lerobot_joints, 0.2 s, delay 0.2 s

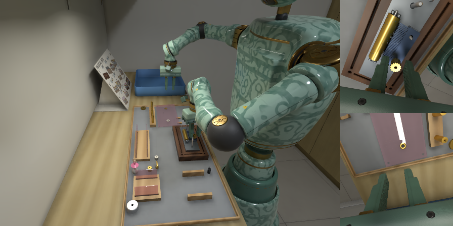R joints 99 71 -107 119 110 -91 -13, 398 -334 139, 0 0 -100, 100 -1 0, 27. L joints 69 18 -91 114 100 -114 -122, 329 21 72, 0 1 -100, -97 -26 0, 24. Torso joints 341. Base. Camera 528 703 570, -11 -86 -49, -99 11 3
{"right_j1.pos": 98.6, "right_j2.pos": 70.7, "right_j3.pos": -106.8, "right_j4.pos": 119.1, "right_j5.pos": 110.2, "right_j6.pos": -91.1, "right_j7.pos": -13.1, "right_grip.pos": 24, "left_j1.pos": 69.4, "left_j2.pos": 17.7, "left_j3.pos": -90.5, "left_j4.pos": 114.2, "left_j5.pos": 100.5, "left_j6.pos": -113.9, "left_j7.pos": -121.6, "left_grip.pos": 22, "t1.pos": 341.5, "forward.pos": 0.0, "left.pos": 0.0, "turn_left.pos": 0.0}

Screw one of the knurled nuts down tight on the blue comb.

{"right_j1.pos": 98.6, "right_j2.pos": 70.7, "right_j3.pos": -106.8, "right_j4.pos": 119.0, "right_j5.pos": 110.2, "right_j6.pos": -91.1, "right_j7.pos": -13.1, "right_grip.pos": 24, "left_j1.pos": 71.1, "left_j2.pos": 18.0, "left_j3.pos": -92.0, "left_j4.pos": 114.2, "left_j5.pos": 100.4, "left_j6.pos": -111.2, "left_j7.pos": -86.5, "left_grip.pos": 22, "t1.pos": 341.6, "forward.pos": -0.1, "left.pos": 0.0, "turn_left.pos": 0.0}
